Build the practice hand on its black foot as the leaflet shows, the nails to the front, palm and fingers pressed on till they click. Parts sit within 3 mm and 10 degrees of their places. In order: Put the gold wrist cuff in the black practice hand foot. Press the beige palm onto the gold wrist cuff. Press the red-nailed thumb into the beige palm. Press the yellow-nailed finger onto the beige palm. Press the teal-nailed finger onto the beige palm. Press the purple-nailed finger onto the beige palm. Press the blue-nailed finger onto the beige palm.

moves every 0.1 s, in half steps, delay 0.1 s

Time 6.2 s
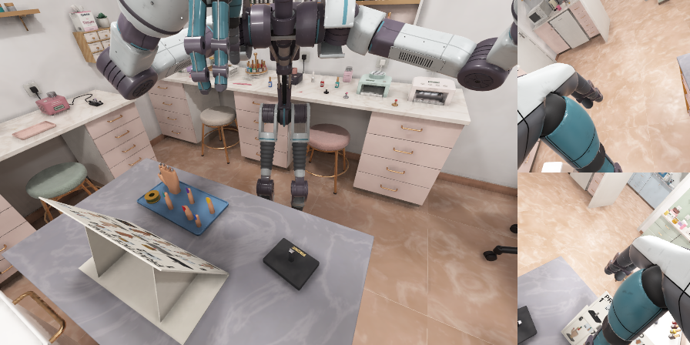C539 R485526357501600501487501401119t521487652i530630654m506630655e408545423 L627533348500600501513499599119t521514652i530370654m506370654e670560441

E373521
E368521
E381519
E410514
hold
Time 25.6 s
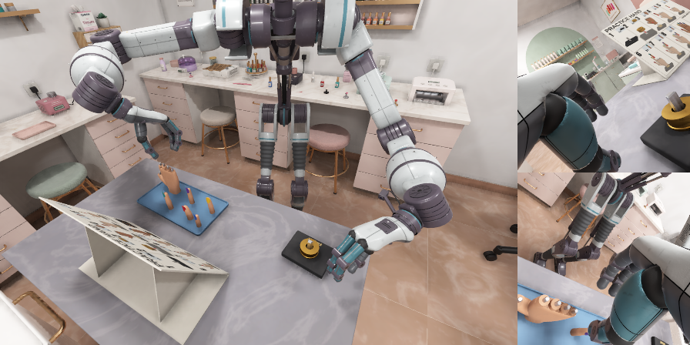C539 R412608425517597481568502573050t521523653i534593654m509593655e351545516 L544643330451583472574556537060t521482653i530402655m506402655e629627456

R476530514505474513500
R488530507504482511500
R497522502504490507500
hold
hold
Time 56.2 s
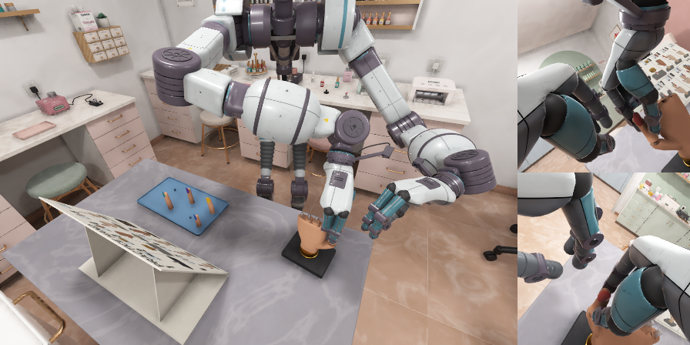C539 R540624344498599487455488412005t522542653i524577655m509556578e447546408 L559615338439574473568567531011t522458653i530427655m506427655e640623461

R501512502i502486496
R501516502t502514496
R501514502e500502500
Re500498500
hold
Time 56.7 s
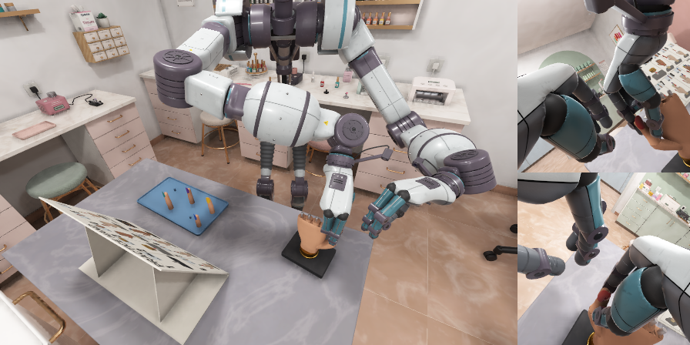C539 R540626344498599487454488412004t522542653i524577655m509556578e447547408 L559615338439574473568567531011t522458653i530427655m506427655e640623461

R501502502
R501498502
R501496502
hold
hold
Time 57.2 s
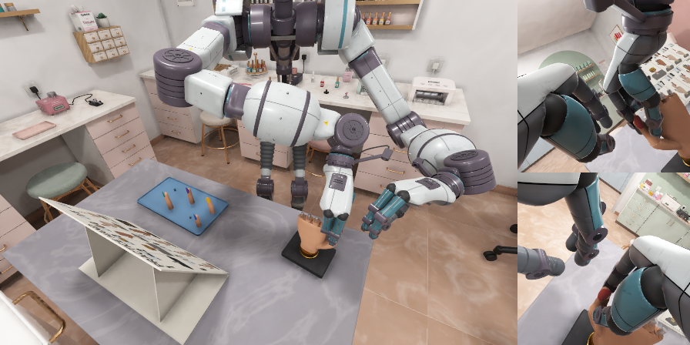C539 R540626344498599488455488412004t522543653i524578655m509556578e447546408 L559615338439574473568567531011t522458653i530427655m506427655e640623461

R499498503
R498500501t501509497i501488497
R498502501t500503499i500496499
Rt500499500i500501500
hold
Rt500499500
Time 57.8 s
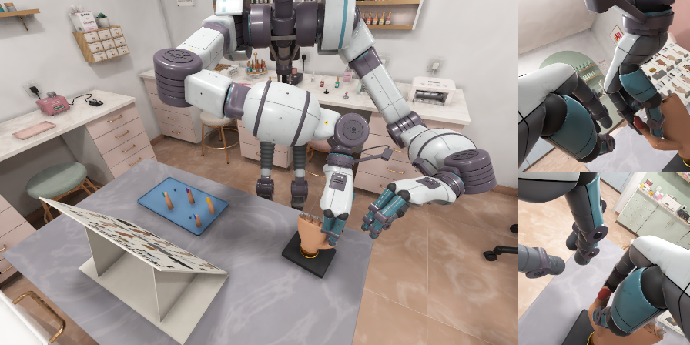C539 R540626345498599488455488412006t522542653i523580656m509556578e447546408 L559615338439574473568567531011t522458653i530427655m506427655e640623461

Rt500499500i500500499
Rt500497500i500502500
Rt500492500i499505499m500499504
Ri499504500m500500507
Ri500501500m500501508
R500488500t500497500i500501500m500500510
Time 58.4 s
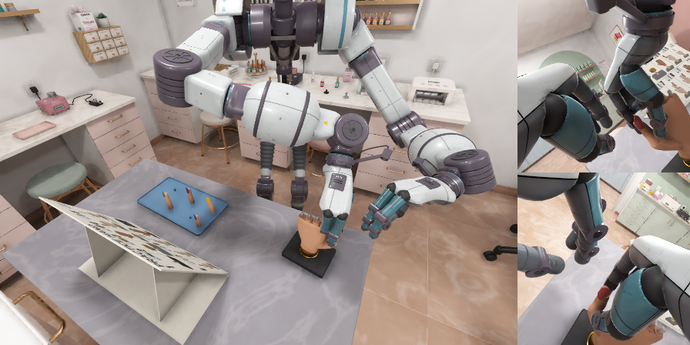C539 R540626345498599488455488412015t522535653i523584655m509555582e447546408 L559615338439574473568567531011t522458653i530427655m506427655e640623461

R498468501499498498500t500497500m500499509
R492444502499492498500m500499507e474462503
R482424508502482499500m500500502e454444508
R474428515503472501500
R463460521503464501500
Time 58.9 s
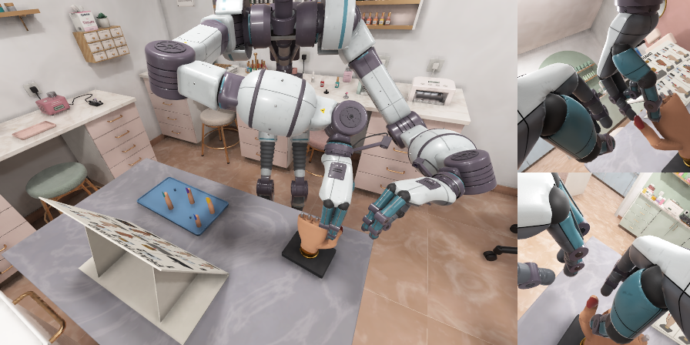C539 R539616345499599487460488409019t522531653i523585655m509554594e442540409 L559615338439574473568567531011t522458653i530427655m506427655e640623461

R460490523503460501500
R459502521502458499500e415488532
R462500519503458498500i500499500e418486534
R463500521503458498500e419488536
R463500521504458500500e425490538
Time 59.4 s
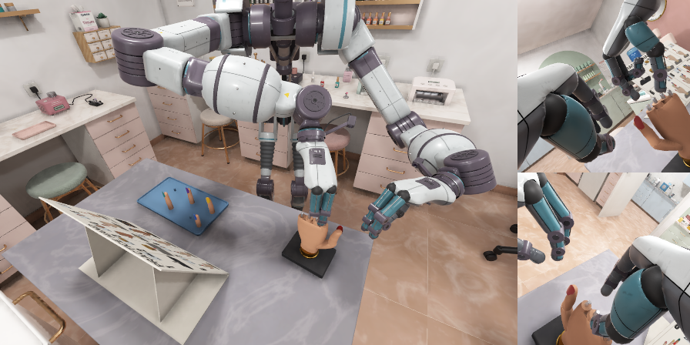C539 R530611350502599489492489401019t522531653i523585655m509554593e422534415 L559615338439574473568567531011t522458653i530427655m506427655e640623461

R463502521504458500500e428490538
R464498518503458498500e431486541
R462504519503458498500
R462502519503458498500
R464500518503456498500
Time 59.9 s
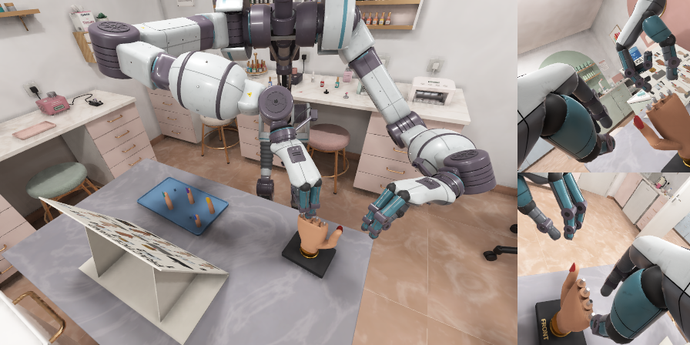C539 R521611356505600493528491404019t522531653i523585655m509554593e405531425 L559615338439574473568567531011t522458653i530427655m506427655e640623461

R464500518503456498500
R464500518503458501500e464468529
R464502518503458501500e472464527
R466500517504458500500
R463498516504458500500
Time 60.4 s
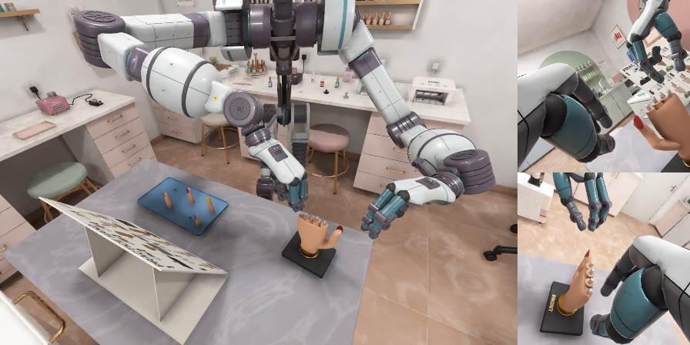C539 R513612361506600497561493421019t522531653i523585655m509554593e395525433 L559615338439574473568567531011t522458653i530427655m506427655e640624461

R462504519504458500500
R461502517503458498500
R463500516502458499500
R462502519501458502500
R462502522499458503500
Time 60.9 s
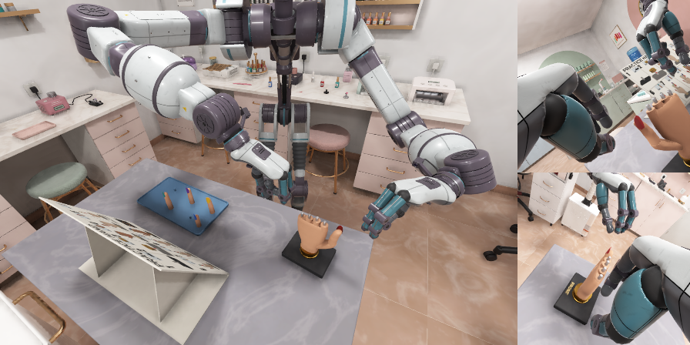C539 R504611365507600501585494448019t522531653i523585655m509554593e388524439 L559615338439574473568567531011t522458653i530427655m506427655e640623461

R463502523495460503500
R463502523493460504500
R463502523490460503500
R463502523489460504500
R463504523486462503500e477518524
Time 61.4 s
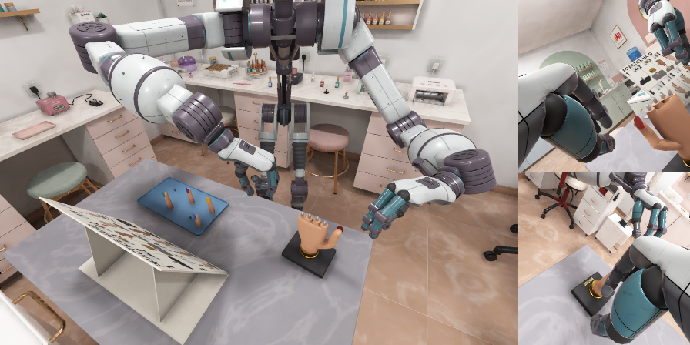C539 R494611371505600496598495481018t522531653i523585655m509554593e381533445 L559615338439574473568567531011t522458653i530427655m506427655e640623461

R464500522485462502500e476514527
R464500522484462500500e478518526
R464500522486460499500e479518528
R464504522487460498500
R465502520487460498500
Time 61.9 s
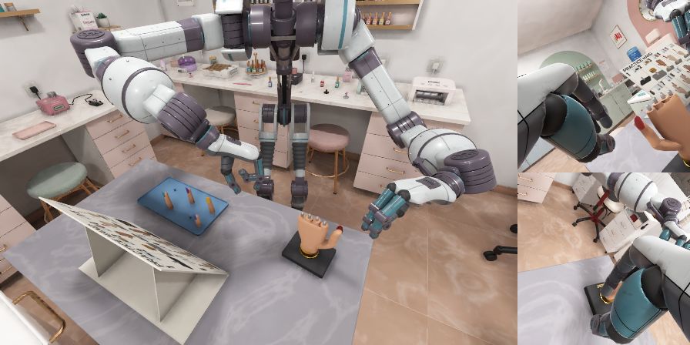C539 R485611376508598484599495515019t522531653i523585655m509554593e375538452 L559615338439574473568567531011t522458653i530427655m506427655e640623461

R465502520489460497500
R465500520489460497500
R465500520492460498500e492508511
R464500518495460498500e497502504
R466500517498460501500
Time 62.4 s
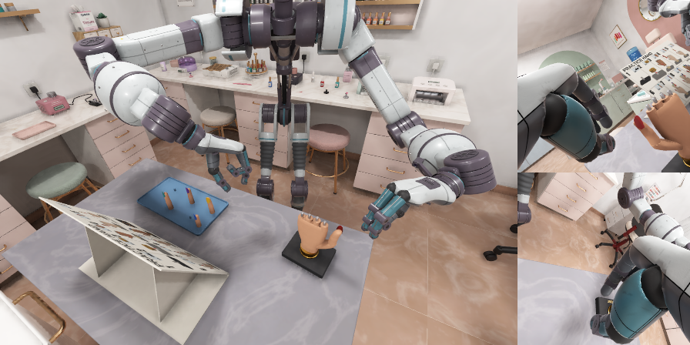C539 R477611381518596477587495549019t522531653i523585655m509554593e372543458 L559615338439574473568567531011t522458653i530427655m506427655e640623461

R466500517501458502500
R466502517502458503500
R466500517503458505500
R466500517504458507500e515490478
R468500516505458509500
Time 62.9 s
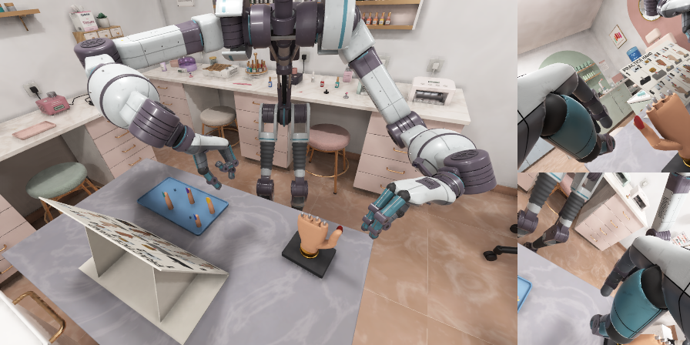C539 R468611386525596484564497577019t522531653i523585655m509554593e372544457 L559615338439574473568567531011t522458653i530427655m506427655e640623461

R468500516505460513500
R469500515504462516500
R470500517505462518500
R469500518505460518500e519482473
R469504518504460519500e519480476
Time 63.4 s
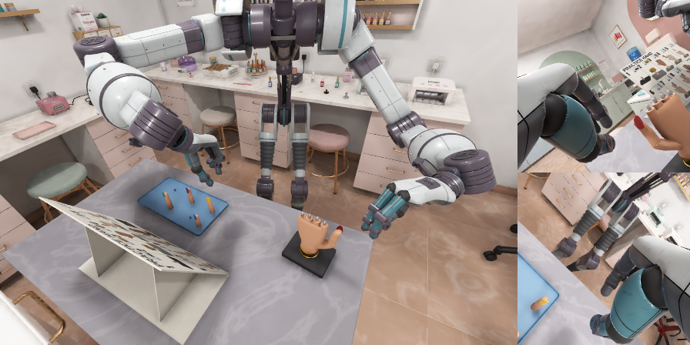C539 R460611391520598494534498594019t522531653i523585655m509554593e376542452 L559615338439574473568567531011t522458653i530427655m506427655e640623461

R469510518502462520500e516484480
R471532518501466522500e516496480
R475562516501470522500e520512478
R484576512501478518500e520522478
R491566505500490512500e515520485
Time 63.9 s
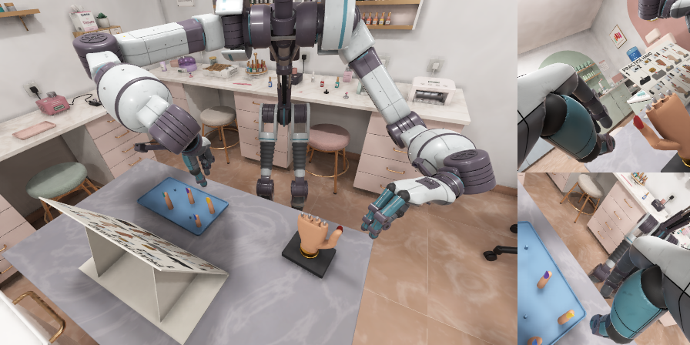C539 R452617396506600500504500600019t522531653i523585655m509554593e380540447 L559615338439575473568567531011t522458653i530427655m506427655e640624461

R497546502499496507500
R500518500
hold
hold
hold
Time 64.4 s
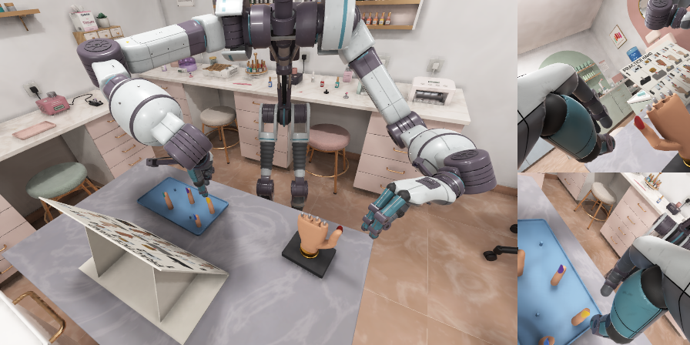C539 R450627396500600500498500600019t522531653i523585655m509554593e382543445 L559615338439574473568567531011t522458653i530427655m506427655e640623461

R499522503500494500500
R498544505500488500500
R499570507500488500500
R500574504500490500500e513530490
R502570503e513526490
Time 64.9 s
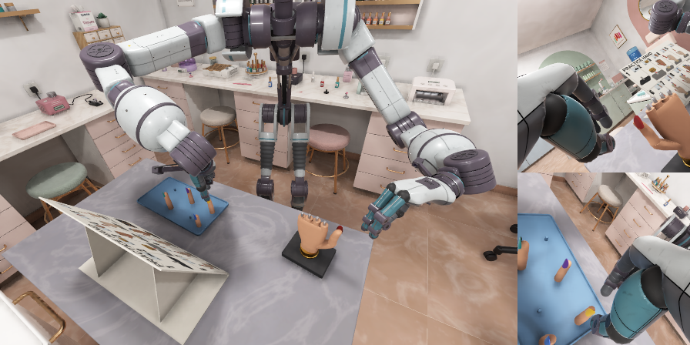C539 R450635397500600500492500600019t522531653i523585655m509554593e383547444 L559615338439574473568567531011t522458653i530427655m506427655e640623461

R500552500
R500528500498500501500
hold
hold
hold
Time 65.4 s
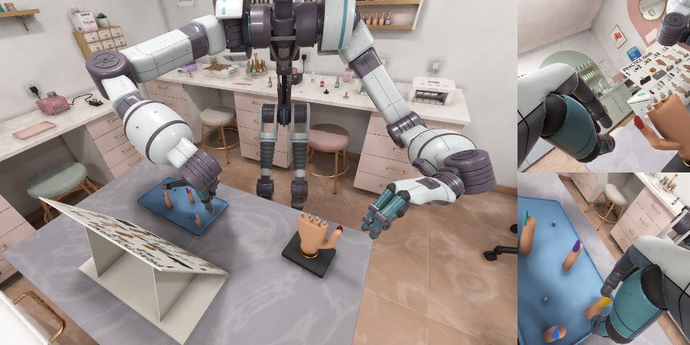C539 R450646397500600500490500599018t522531653i523585655m509554593e385552442 L559615338439574473568567531011t522458653i530427655m506427655e640623461

hold
R499504498t500502500i500497500
R497506499t500506500i500493500
R498506501t500509500i501491500
Rt500510500i501490500
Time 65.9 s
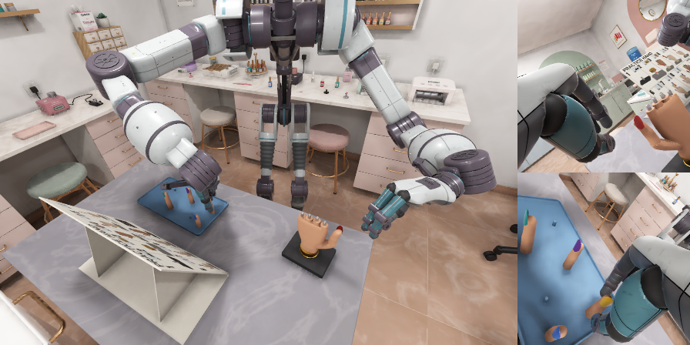C539 R450647397500600500490500599012t522535653i523580655m509554593e385552443 L559615338439574473568567531011t522458653i530427655m506427655e640623461

Rt500508500i501495500
Rt500499500
Rt500501499i500496498m500500499
Rt501505498i501492497m500500496
Rt501510497i501490497
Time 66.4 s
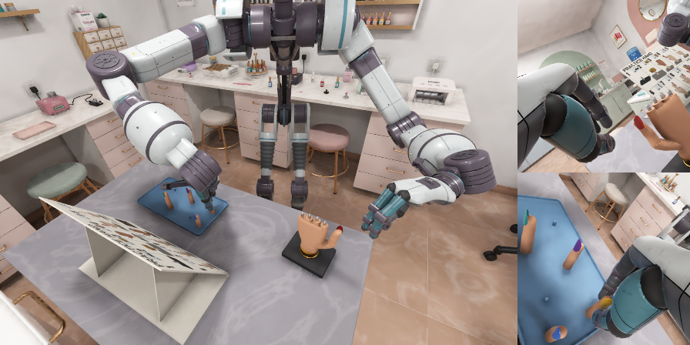C539 R450647398500600500490500599005t521539653i524573654m509554592e385552443 L559615338439574473568567531011t522458653i530427655m506427655e640623461

R500498500i501492498m500500496
R500484500m500500496
R500468500m500500496
R502462499i502491497m500500496
R502466499m500500496
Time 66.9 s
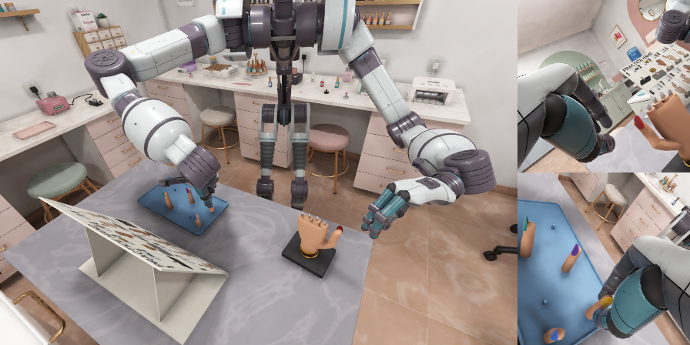C539 R450643397500600500490500599003t521541652i524573655m509555586e384551443 L559615338439574473568567531011t522458653i530427655m506427655e640623461

R500480500
Rm500500496
hold
hold
Rt503509498m500501498
